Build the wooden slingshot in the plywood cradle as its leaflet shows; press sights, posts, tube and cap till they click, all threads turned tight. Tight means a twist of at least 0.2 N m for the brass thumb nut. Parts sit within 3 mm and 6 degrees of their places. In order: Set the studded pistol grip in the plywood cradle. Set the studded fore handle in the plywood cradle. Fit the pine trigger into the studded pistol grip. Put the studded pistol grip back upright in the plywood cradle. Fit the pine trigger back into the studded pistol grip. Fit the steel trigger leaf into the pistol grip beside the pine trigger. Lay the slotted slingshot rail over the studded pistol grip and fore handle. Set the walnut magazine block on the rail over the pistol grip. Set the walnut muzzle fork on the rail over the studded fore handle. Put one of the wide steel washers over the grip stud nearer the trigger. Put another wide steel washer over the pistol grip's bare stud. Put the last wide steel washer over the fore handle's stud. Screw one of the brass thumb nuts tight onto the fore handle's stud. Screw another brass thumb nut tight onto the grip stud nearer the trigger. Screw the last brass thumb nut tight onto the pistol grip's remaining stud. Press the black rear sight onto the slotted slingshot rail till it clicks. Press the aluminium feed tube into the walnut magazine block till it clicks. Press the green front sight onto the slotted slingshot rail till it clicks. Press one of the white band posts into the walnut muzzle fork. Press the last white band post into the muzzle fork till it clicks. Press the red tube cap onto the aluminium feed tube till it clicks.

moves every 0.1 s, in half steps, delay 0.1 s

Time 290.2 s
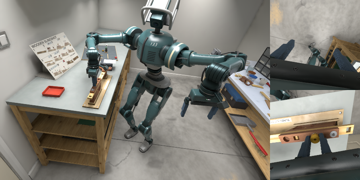C535 R445646460500600501480501402025e429592533 L576609363500600500400500505110e630564415

R500500500500614500500
R498500501500614500500
R498500501500614500500
R500500500500614500500
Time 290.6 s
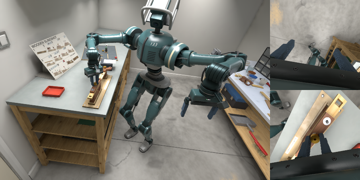C535 R445646459500600500414500449025e429593533 L576609363500600500400500505110e630564415

R500502500500614500500
R501500502500614500500e500498500
R501500502500616500500
R500500500500616500500
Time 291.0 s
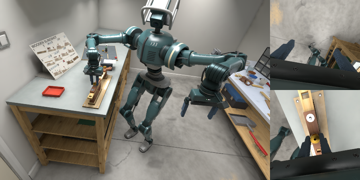C535 R445646460500600500405500530025e429593533 L576609363500600500400500505110e630563415

R500502500502614499500
R500500500502614499500
R501500502500614500500
R501500502500614500500
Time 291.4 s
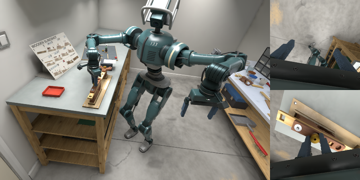C535 R445646460499600500458500591025e429594533 L576609363500600500400500505110e630563415

R500500500502614499500
R500500500501616497500
R500500500500616500500e500500500
R500500500502614499500
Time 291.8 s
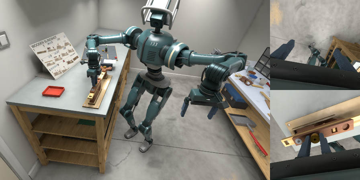C535 R445646460500600500539500592025e429595533 L576609363500600500400500505110e630563415

R500500500502608499500
R500500500500584500500
R500500500500554500500
R500500500502526499500
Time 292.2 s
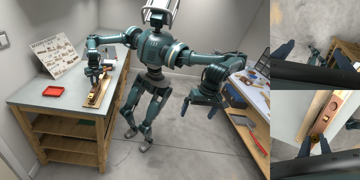C535 R445646460500600500585500553025e429595533 L576609363500600500400500505110e630563415

hold
R500500500500502500500
hold
hold
R500500500500454500510
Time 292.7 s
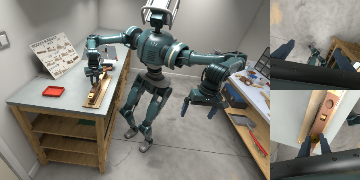C535 R445646460500600501587500549025e429596533 L576609363500600500400500505110e630563415

R500500500500408500500
R500500500500388500500
R500500500500388500500
R500502500499388498500
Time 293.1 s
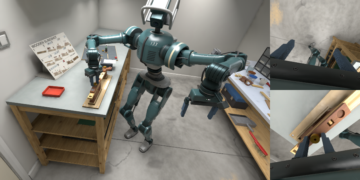C535 R445646460500600501542500591035e429595533 L576609363500600500400500505110e630563415

R500502500499388498500
R500500500500388500500
R500500500498386501500
R500500500498386501500
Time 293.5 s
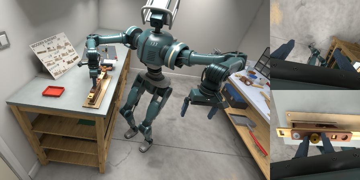C535 R445646460500600501462499593035e429594533 L576609363500600500400500505110e630563415

R500500500500388500500e498488501
R500498500500388500500
R500498500500388500500
R500500500500386500500
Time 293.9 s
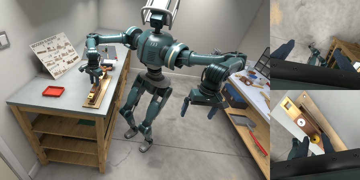C535 R445646460500600501406500535035e429593533 L576609363500600500400500505110e630564415

R500500500500386500500
R500500500498388501500
R500500500497388499500
R500500500500386500500
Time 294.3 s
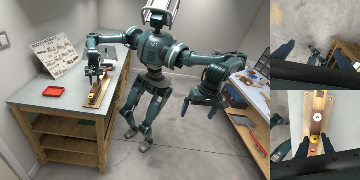C535 R445646460500600500411500455035e429592533 L576609363500600500400500505110e630564415

R500500500500388500500
R500500500500388500500
R500500500500388500500
R500500500500386500500
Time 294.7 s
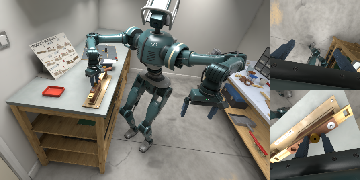C535 R445646460500600500472500404035e429592533 L576609363500600500400500505110e630564415

R500500500500386500500e500494500
R500500500500388500500
R500500500500388500500
R500502500500388500500
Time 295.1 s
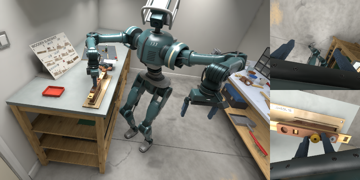C535 R445646460500600501551501414035e429591533 L576609363500600500400500505110e630563415

R500500500500388500500
R500500500500388500500
R500500500499402498479
R500500500499478498500
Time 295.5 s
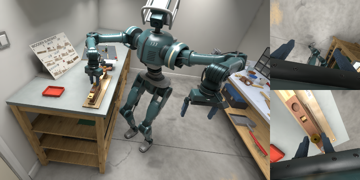C535 R445646460500600501598500478035e429591533 L576609363500600500400500505110e630563415

R500500500500562500500
R500500500501606502500e500498500
R500500500501614502500
R500500500500614500500
